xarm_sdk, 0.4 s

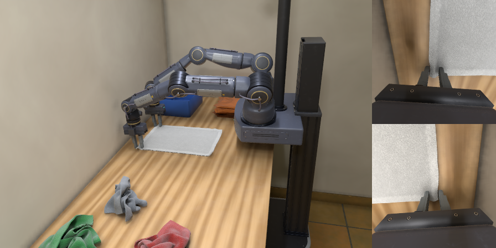R 632 -93 14, -9 1 -100, 99 -9 -9, 23. L 652 167 14, -9 1 -100, -99 9 9, 24. Base. Camera 41 1570 809, 22 -88 -41, -97 -22 -5
right.set_servo_cartesian([631.7, -93.4, 14.2, -174.8, -0.1, 84.7])
right.set_gripper_position(179)
left.set_servo_cartesian([652.1, 167.1, 13.9, 174.9, 0.1, -95.2])
left.set_gripper_position(183)
base.move(0.0, 0.0, 0.0)

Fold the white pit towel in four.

right.set_servo_cartesian([627.0, -93.0, 11.6, -174.8, 0.1, 84.7])
right.set_gripper_position(126)
left.set_servo_cartesian([647.0, 167.4, 12.2, 174.9, 0.1, -95.1])
left.set_gripper_position(128)
